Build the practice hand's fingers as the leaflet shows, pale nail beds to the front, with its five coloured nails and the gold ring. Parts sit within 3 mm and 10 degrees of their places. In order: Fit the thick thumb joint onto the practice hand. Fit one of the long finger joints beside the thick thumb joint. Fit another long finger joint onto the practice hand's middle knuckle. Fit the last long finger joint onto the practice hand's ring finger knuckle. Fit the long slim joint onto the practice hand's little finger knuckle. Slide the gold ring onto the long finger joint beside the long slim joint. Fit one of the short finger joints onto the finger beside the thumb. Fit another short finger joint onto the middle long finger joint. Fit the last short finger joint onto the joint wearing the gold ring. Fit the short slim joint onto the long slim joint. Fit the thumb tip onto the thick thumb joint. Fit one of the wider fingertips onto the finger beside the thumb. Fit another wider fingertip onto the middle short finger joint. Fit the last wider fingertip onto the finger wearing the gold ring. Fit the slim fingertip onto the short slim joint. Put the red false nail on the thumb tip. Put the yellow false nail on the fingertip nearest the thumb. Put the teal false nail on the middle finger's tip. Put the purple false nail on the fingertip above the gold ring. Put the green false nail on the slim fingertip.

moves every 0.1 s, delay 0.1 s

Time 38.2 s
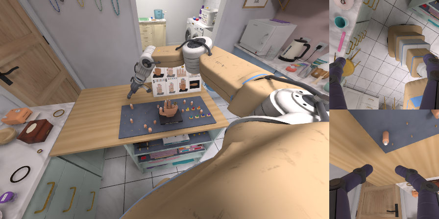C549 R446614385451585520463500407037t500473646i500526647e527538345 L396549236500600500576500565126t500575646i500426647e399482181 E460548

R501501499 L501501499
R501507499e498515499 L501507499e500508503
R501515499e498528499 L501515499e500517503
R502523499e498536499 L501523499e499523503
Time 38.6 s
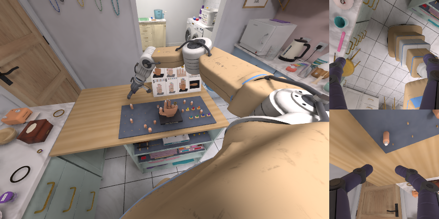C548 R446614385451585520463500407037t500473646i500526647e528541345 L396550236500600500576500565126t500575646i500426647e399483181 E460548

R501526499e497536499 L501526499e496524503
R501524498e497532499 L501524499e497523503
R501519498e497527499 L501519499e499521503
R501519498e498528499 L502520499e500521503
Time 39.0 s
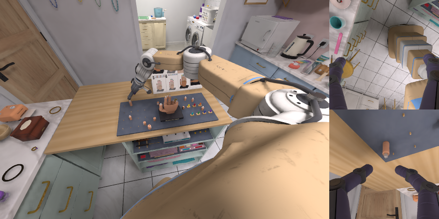C549 R446616385451585520463500407037t500473646i500526647e528545345 L396551236500600500576500565126t500575646i500426647e398483181 E460548

R502519499e497528499 L502519499e500521503
R501513499e497525499 L501513499e503518503
Re497517499 L501506499e503511503
hold
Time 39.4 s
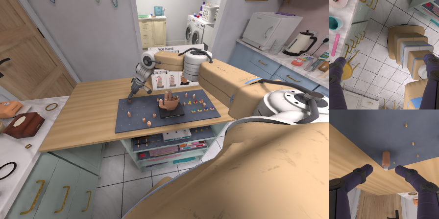C549 R447614385451585520463500407037t500473646i500526647e529547345 L396550235500600500576500565126t500575646i500426647e399482180 E460548

hold
hold
hold
R495510500500497500500t500504500i500495500
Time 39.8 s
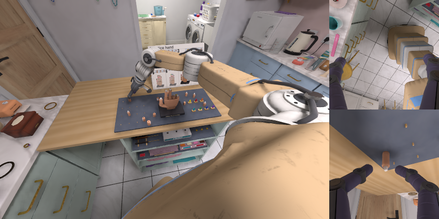C549 R447614385451585520463500407037t500473646i500526647e529547345 L396549235500600500576500565126t500575646i500426647e399481180 E460548

R488519502500495500500
R486523503500495500500t500504500i500495500
R488519503t500504500i500495500
R492514502t500504500i500495500
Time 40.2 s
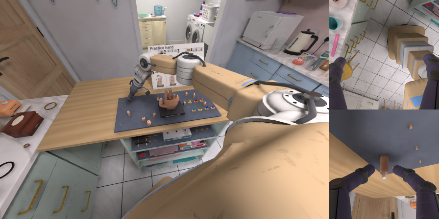C549 R442622386450585516468499405027t500477646i500521647e517549339 L396549235500600500576500565126t500575646i500426647e399481180 E460548

R495507500t500504500i500495500
R499501499501500501500t500504500i500495500
Rt500504500i500495500
Rt500504500i500495500
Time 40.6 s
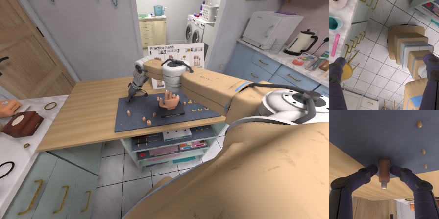C549 R440625387449585517469500405016t500483646i500516647e511551335 L396549235500600500576500565126t500575646i500426647e400481180 E460548

R502498497500500500500t500500501i500498499
R502494497t500504498i500491496 L501499499
R504489497t500509496i500484493
R512483499t500513494i500481491
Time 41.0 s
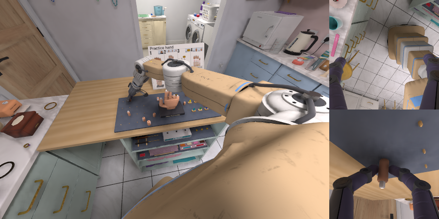C549 R440624387450585517469500405013t500484646i500513646e512550336 L396549235500600500576500565126t500575646i500426647e399481180 E460548

R521478501i500482492
R533472502
R542467501t500512495i500482492
R546465500
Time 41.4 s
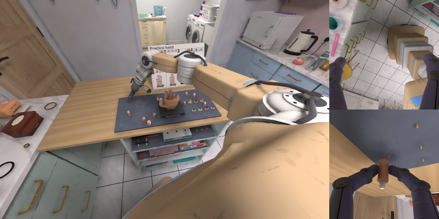C549 R449614388450585517468501405011t500485645i500513646e532546346 L396549235500600500576500565126t500575646i500426647e399481180 E460548

R547465498499500500500
R548466494
R547467492
R548467490
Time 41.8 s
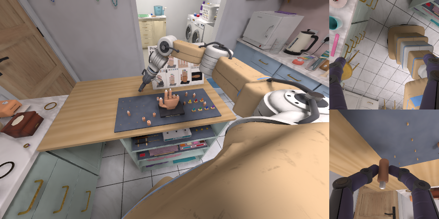C549 R468600387449584518468501405011t500485645i500513646e553542349 L396549235500600500576500565126t500575646i500426647e399481180 E460548

R547469487
R547470484e543485493
R547472481e544480489
R547476477e544481485
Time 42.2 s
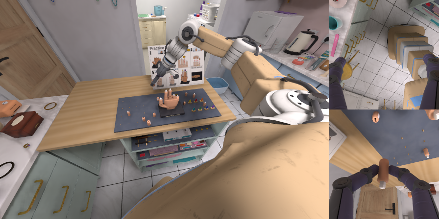C549 R487588382449584518468501405011t500485645i500513646e572535346 L396549235500600500576500565126t500575646i500426647e399481180 E460548

R546480474e543486482
R542489473498501499500
R535496475
R526506479499500500500
